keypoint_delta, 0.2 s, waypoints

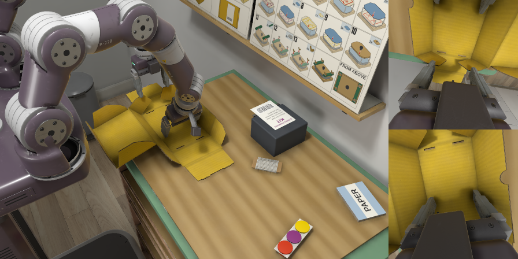R -94 786 899, -22 91 36, 85 0 53, 92. L -177 717 1015, 1 100 0, -85 1 -52, 85. Base. Camera 814, -4 67 74, 100 6 0

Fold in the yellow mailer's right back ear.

R499508500505501503499499497 L514516509509494505459506475 B500500500
